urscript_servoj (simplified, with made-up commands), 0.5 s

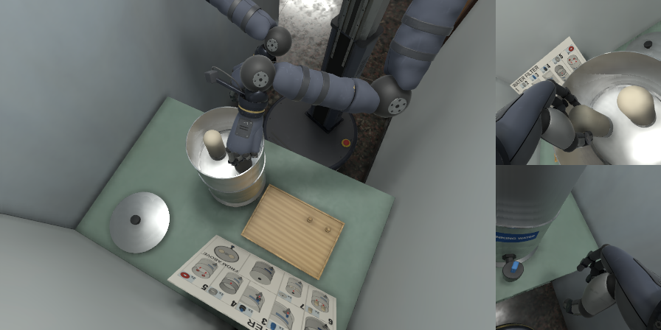R joints 50 16 -107 103 15 -99 128, 380 -40 183, 0 0 -100, 88 -47 0, 35, tips 15 12 125, 15 81 125, 6 44 74, -10 40 66, -21 39 59. L joints 26 16 -39 102 -5 -97 63, 544 139 299, 0 0 -100, -88 -47 0, 29, tips 16 -16 125, 16 -75 125, 6 -45 63, -10 -43 56, -22 -42 51. Torso joints 940. Base. Camera 690 396 995, -18 -30 -94, -75 66 -6
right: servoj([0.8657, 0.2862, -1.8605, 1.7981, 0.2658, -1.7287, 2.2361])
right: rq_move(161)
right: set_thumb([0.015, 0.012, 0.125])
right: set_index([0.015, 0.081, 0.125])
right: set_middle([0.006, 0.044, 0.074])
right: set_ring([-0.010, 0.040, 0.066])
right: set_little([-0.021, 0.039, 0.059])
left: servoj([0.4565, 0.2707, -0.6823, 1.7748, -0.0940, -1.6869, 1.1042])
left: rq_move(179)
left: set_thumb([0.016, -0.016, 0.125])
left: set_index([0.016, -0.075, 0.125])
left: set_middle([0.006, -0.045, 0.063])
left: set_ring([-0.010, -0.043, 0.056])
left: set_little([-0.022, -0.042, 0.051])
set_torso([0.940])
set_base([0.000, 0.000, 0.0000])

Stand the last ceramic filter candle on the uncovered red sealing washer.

right: servoj([0.8653, 0.2835, -1.8604, 1.7971, 0.2660, -1.7312, 2.2362])
right: set_index([0.015, 0.081, 0.126])
right: set_ring([-0.010, 0.040, 0.065])
left: servoj([0.4415, 0.3355, -0.6855, 1.8116, -0.0013, -1.5790, 0.9868])
left: rq_move(219)
left: set_thumb([0.017, -0.039, 0.120])
left: set_index([0.018, -0.052, 0.119])
left: set_little([-0.021, -0.041, 0.052])
set_base([0.000, 0.000, 0.0002])
